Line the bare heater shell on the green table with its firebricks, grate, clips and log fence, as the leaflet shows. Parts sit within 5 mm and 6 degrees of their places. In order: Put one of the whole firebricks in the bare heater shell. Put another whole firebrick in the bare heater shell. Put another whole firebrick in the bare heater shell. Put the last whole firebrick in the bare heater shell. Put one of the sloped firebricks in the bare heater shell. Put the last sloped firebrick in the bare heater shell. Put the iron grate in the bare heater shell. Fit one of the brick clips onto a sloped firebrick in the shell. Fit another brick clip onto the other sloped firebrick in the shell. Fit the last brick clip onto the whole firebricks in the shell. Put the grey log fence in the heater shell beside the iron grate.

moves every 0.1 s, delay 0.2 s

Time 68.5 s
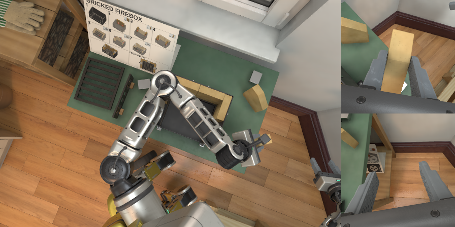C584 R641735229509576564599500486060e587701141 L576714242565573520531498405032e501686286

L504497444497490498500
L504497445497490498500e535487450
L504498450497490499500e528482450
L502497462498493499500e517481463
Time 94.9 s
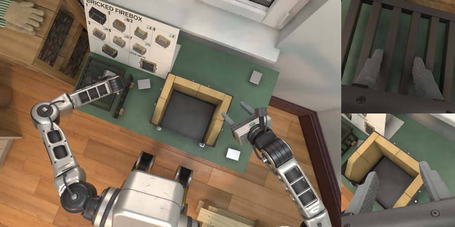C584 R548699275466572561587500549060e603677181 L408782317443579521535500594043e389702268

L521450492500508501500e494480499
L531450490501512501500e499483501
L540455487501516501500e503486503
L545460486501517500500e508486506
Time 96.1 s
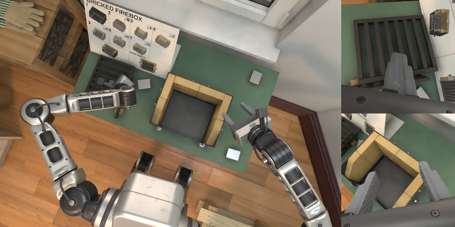C584 R548699275466571561587500549060e603677181 L432751309453578541565500576000e391690270

L496505503498497498514
L491509508497493496528
L484514514495488494500
L481517518494484492517
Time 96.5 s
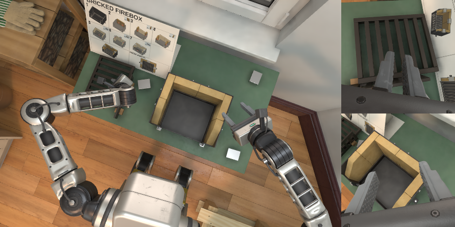C584 R548699275466571561587500549060e603677181 L430754311453581535560500580028e390691270

L480518518494483491500
L482516517495484491505
L487512512497489494500
L493507508498494496500
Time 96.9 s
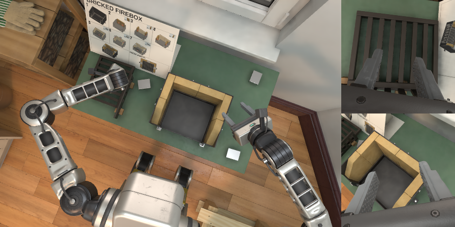C584 R548699275466571561587500549060e603677181 L423760318457588518541501591050e389693269

L497503503
L499501501500499500500
hold
hold
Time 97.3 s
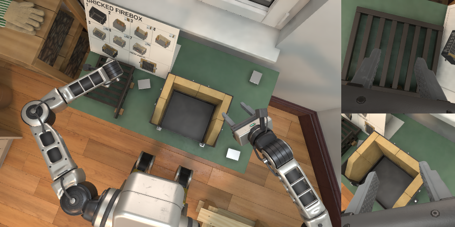C584 R548699275466571561587500549060e603677181 L421762320459590514536501593050e389694269

L499509500
L498519500
L497528501
L497533501501500500500
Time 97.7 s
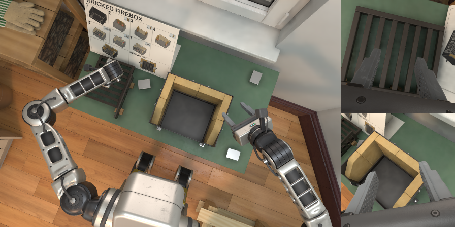C584 R548699275466571561587500549060e603677181 L420766320458590514535502594050e389696269

L497536501
L497535501
L498531501
L499525501e508509502
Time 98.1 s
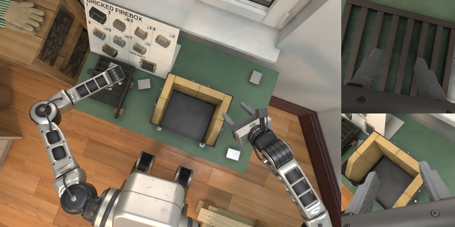C584 R548699275466571561587500549060e603677181 L419781321458590515535501594050e392702270

L499520500e507506502
L500516500
L500513500
L500510500
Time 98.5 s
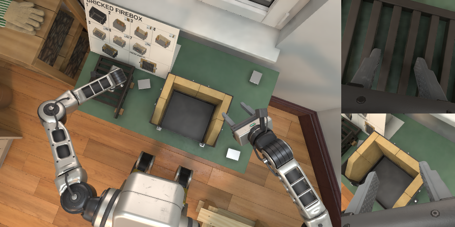C584 R548699275466571561587500549060e603677181 L419791321458590515535501594050e395705270

L500506500
L500502500
hold
L500500500501500500460
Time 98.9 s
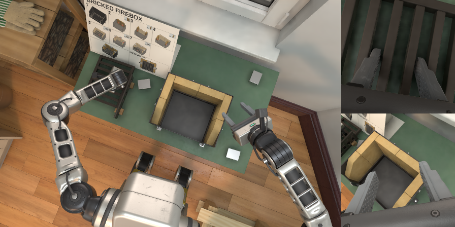C584 R548699275466571561587500549060e603677181 L419793321458590515535501594050e396707270

L500499500501500500460
L500500500500500500490
L500500500500500500490
L500500500500500500490
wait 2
L499498500
L498495499
L497492498
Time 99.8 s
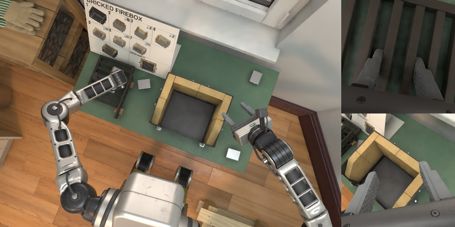C584 R548699275466571561587500549060e603677181 L419793321458590515535500594043e396707270

L496487498
L496482499501500502500
L499477502
L501475503503500503500
